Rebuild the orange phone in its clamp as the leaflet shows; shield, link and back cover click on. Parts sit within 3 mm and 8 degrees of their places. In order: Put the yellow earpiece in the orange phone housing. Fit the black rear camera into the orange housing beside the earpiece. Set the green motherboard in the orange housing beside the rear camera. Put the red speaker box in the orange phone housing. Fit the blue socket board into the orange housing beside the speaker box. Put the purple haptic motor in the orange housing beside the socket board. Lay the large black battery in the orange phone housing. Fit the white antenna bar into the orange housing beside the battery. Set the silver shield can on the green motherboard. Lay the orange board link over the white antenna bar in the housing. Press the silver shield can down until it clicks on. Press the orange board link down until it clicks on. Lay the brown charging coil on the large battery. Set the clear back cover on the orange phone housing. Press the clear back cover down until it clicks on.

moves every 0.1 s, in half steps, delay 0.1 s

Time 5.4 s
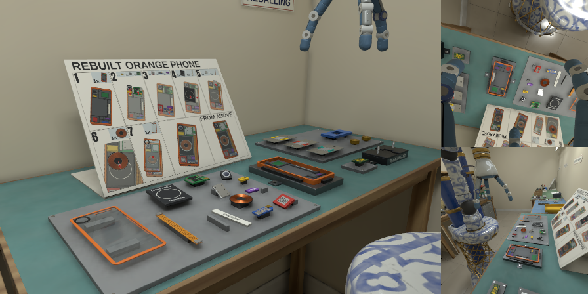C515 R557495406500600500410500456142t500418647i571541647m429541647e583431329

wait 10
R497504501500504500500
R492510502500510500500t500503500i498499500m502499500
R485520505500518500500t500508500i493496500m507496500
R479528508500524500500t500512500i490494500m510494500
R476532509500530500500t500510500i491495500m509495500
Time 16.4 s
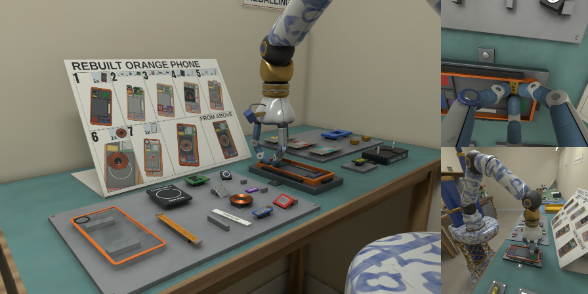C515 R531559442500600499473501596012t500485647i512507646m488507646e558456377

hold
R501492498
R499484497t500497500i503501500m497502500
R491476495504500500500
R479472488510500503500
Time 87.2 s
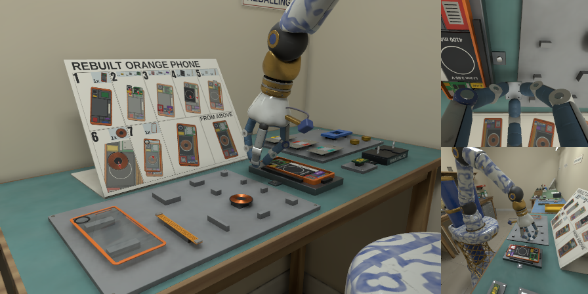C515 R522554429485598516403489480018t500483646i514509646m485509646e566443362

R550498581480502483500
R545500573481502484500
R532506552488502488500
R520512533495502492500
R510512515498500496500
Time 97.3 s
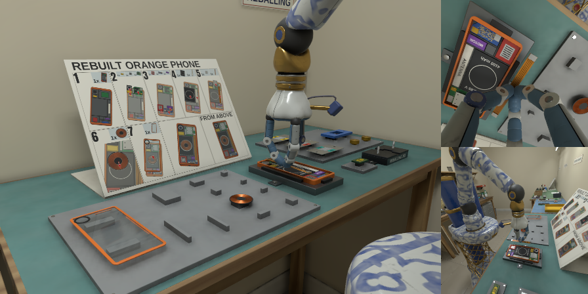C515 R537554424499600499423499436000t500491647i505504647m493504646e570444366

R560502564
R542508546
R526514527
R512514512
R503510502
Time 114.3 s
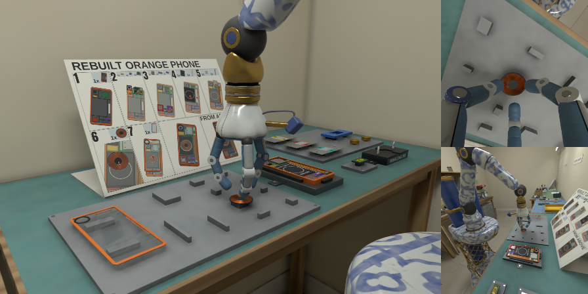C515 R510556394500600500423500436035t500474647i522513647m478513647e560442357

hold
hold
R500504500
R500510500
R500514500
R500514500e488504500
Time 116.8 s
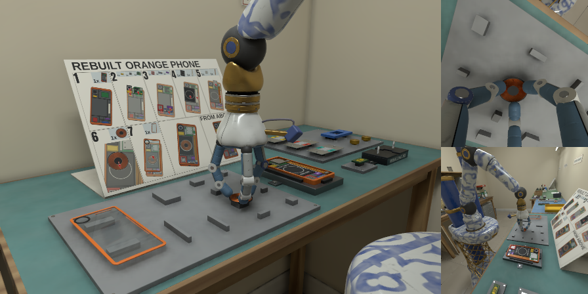C515 R510560394500600500422500437029t500478646i519511646m480512646e558443357

R517470522
R535478542
R549488562
R561494574
R567498582
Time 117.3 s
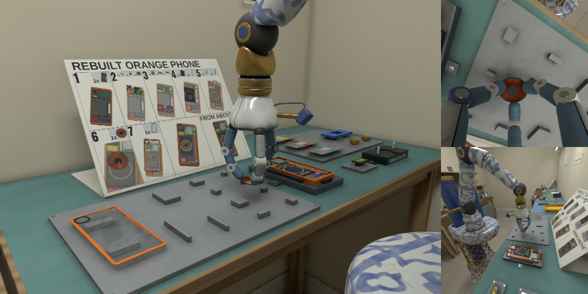C515 R517554403500600500423499437029t500478646i519511646m480512646e563441358

R569500583
R568500585501498498500
R563500577
R557502569
R540510550
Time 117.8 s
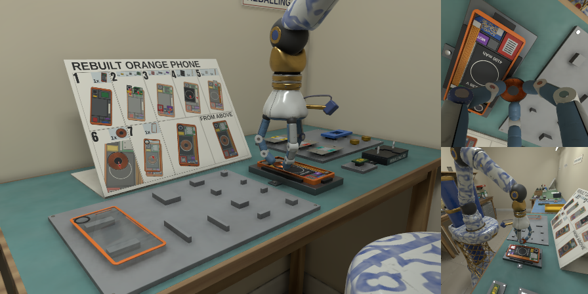C515 R535554426500600499423499436029t500478646i519511646m480512646e569445368

R525516529
R511514513
R502510504
R500504500
hold
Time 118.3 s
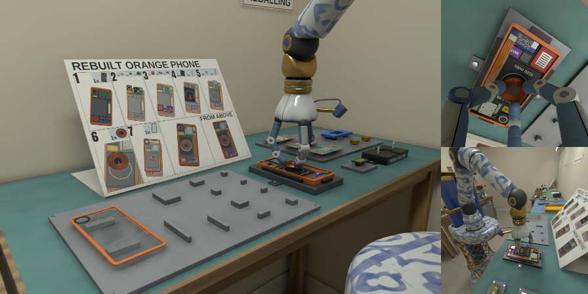C515 R541557434500600500423500436029t500478646i519511646m480512646e571448373

hold
R500502500
R498506499
R499508497
R501506498
R500504500
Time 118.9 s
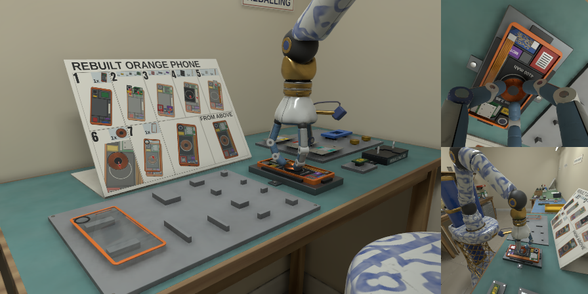C515 R541558433500600500423500436029t500478646i519511646m480512646e570449374

R500506500
hold
R500502500
hold
hold
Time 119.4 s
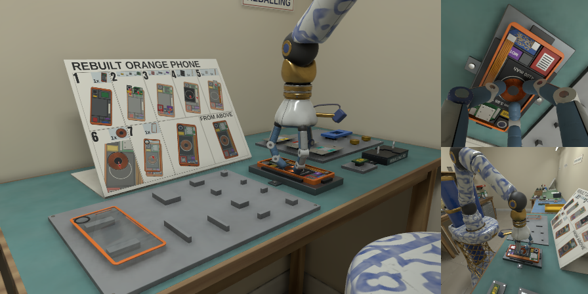C515 R541559433500600500423500436029t500478646i519511646m480512646e570449374

hold
hold
R500498500
Rt500502499i497498499m504498499
Rt500499500i500500499m501500500
Rt500498500i502502500m499501500
Ri503502501m498501501
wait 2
R500492500
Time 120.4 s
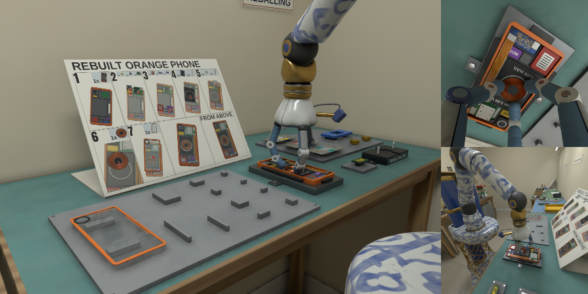C515 R541559433500600500423500436033t500476646i521512647m479512647e570449374

R499486497t500497501i502501500m497501500
R490478489499506502500t500491501i507504500m493504500
R475474476499516502500t500486501i512507500m488507500
R452480452500528500500t500483500i515508500m485509500
R430490430500540500500t500483500i516509500m484509500
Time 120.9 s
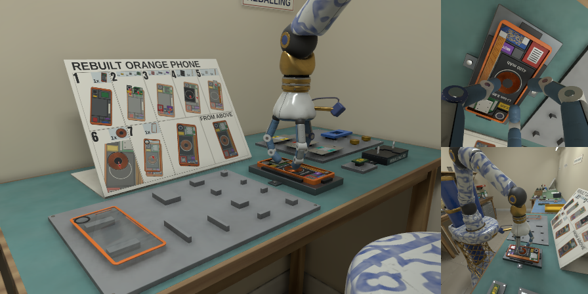C515 R538555431499600500419499441048t500467647i527516647m473516647e570447371

R416498418500548500500t500488499
R409500411500552500500
R407500410498554499500
R405500409497556501500t500499500
R405500409499556502500
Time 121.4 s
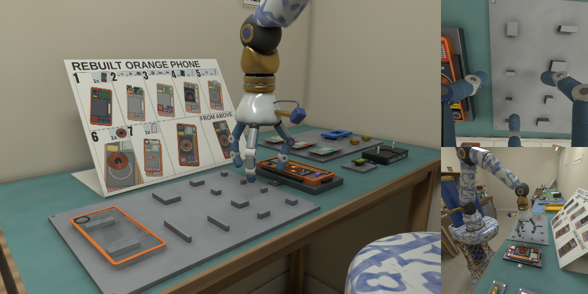C515 R516554408500600500402500483083t500450646i543525647m457525647e559443359

R408500408499554502500
R408500408499554502500i501501500
R407500410500556500500
R407500410500556500500
R407500410499554502500
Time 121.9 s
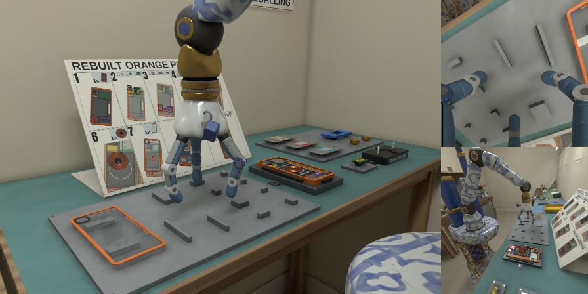C515 R490554382501600500406501535084t500450647i543525647m457525647e547444349

R414500414499550502500
R424502424499546502500
R442508445499534502500
R465512465499522502500
R486512485
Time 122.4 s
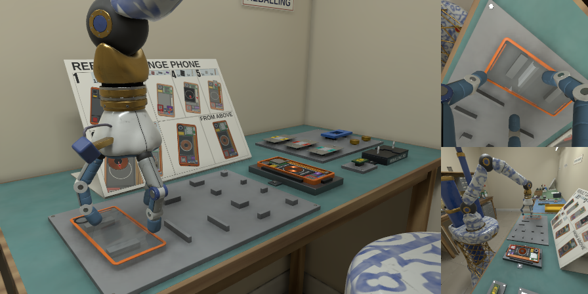C515 R468555360501600500430501572084t500450647i544525647m457525647e534450340

R497508498
R500504500
hold
hold
hold
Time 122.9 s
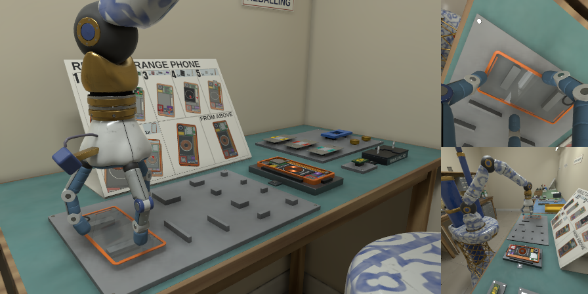C515 R466557358500600499433501575084t500450647i544525647m457525647e532451339

R502504501
R502510501
R502512501
R502512501
R502510501
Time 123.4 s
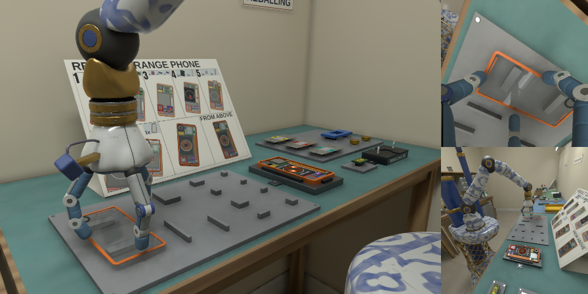C515 R467559358500600499433501575084t500450647i544525647m457525647e532451339

R500508500
R500506500
R500504500
hold
Rt500503500i498499500m502499500
Rt500505500i496498500m504498500
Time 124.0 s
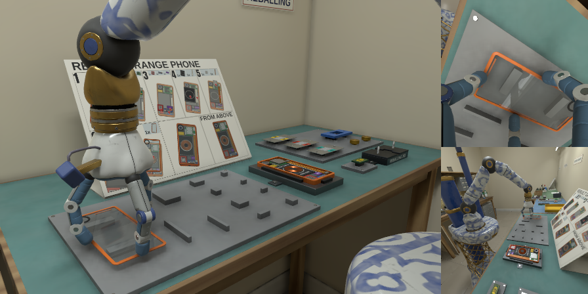C515 R467561358500600499433501575084t500450647i544525647m457525647e531452340

hold
Rt500501500i499499500m502499500
Rt500504500i495497499m506497499
Rt500506500i493495499m508496499
Rt500506499i493496499
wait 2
R500498500
R500494500
R500488500
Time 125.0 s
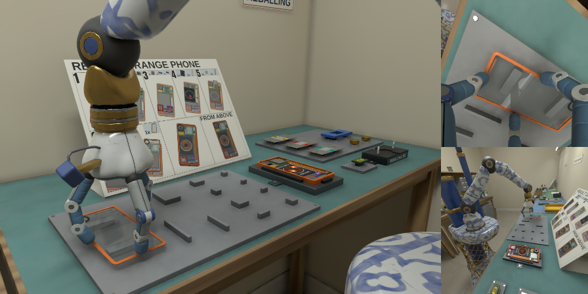C515 R467560358500600499433501575079t500453646i541524647m459524647e531452340

R502484501
R509476508
R520470517
R541476534500502500500
R558486551
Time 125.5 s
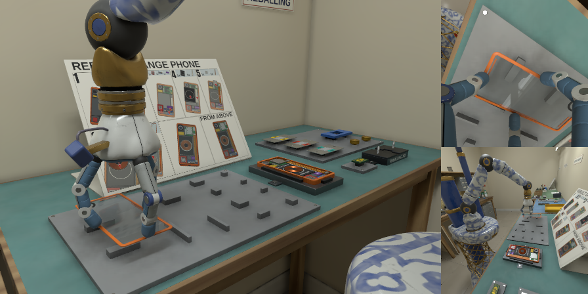C515 R470555361500600499433501575079t500453646i541524647m459524647e534449340

R570494563e535480512
R577498567
R580500569
R582500570501502498500
R580500569
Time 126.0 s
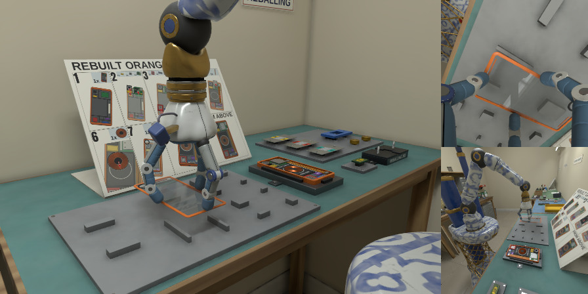C515 R490554379500600499434500575079t500453646i541524647m459524647e545444344

R580500569
R580498569
R580498569500502500500
R578500568
R577500569
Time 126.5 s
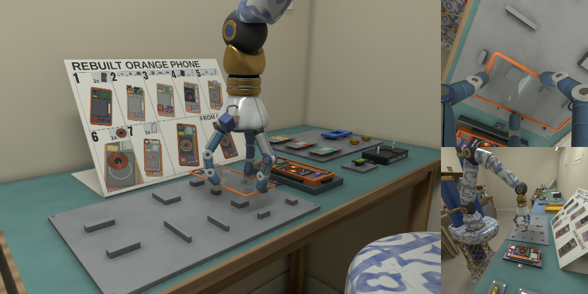C515 R514554400499600499435500576079t500453646i541524647m459524647e556441351

R579500570
R580500569501502498500
R578498568
R577500567
R576502564
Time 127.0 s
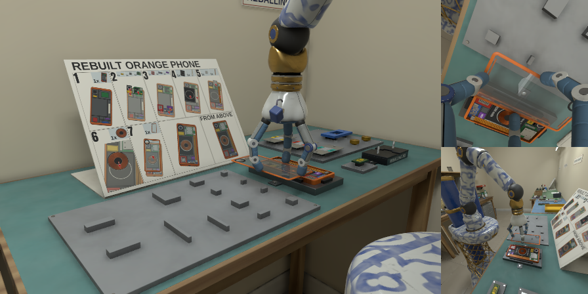C515 R536554420499600499436500577079t500453646i541524647m459524647e562443360

R567502556
R548508540
R528514524501502498500
R513514510
R502510504
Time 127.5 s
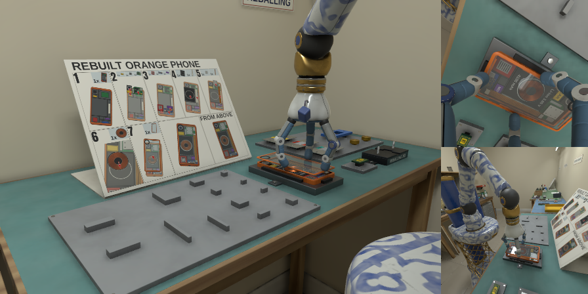C515 R547556429500600499436501577079t500453646i541524647m459524647e565445366

hold
hold
hold
R498502499
R500504500
R500504500
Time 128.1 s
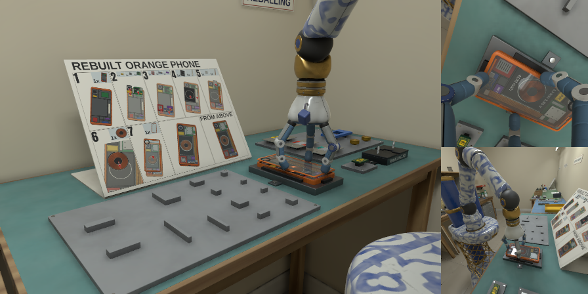C515 R547557430500600499436500577079t500453646i541524647m459524647e564446367

R501504498
hold
R500502500
hold
hold
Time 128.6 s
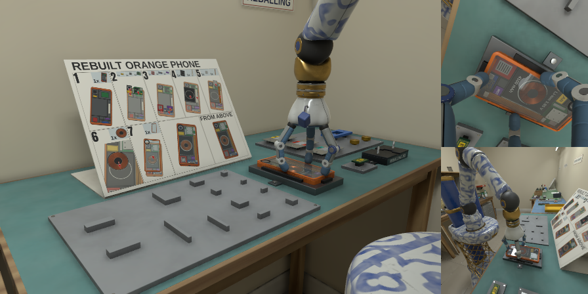C515 R547558430500600500436500577079t500453646i541524647m459524647e564446368

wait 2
R502498501m507496499
R502498501500498500500t500503500i496498499m504497499
Rt500499500i501500500m499500500
Rt500496500i503502500m496502500
Rt500495500i504502500m495503500
hold
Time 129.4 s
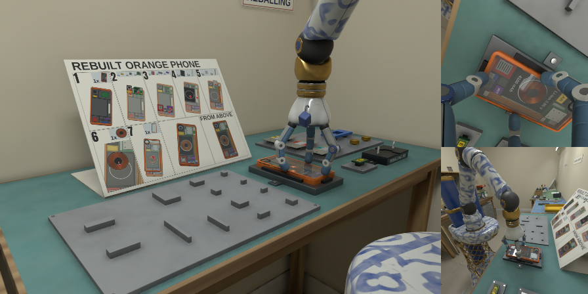C515 R547558430500600500436500577080t500452646i542524647m458524647e564446367

Rm498501500
hold
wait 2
R500494500
R499486502
R495480504
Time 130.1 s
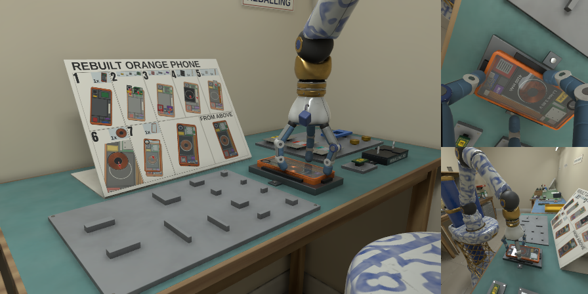C515 R547557430500600500436500577088t500448647i545526646m455526647e564446367

R489476510
R483480520
R478488524
R482494519
R487496513
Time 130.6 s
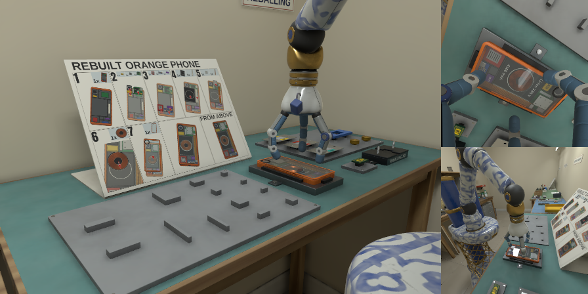C515 R543553434500600499436501577088t500448647i545526646m455526647e563447368

R494498506
hold
hold
Rt500501500
Rt500513504i496498503m504498503
Rt500536505i486495507m513492507
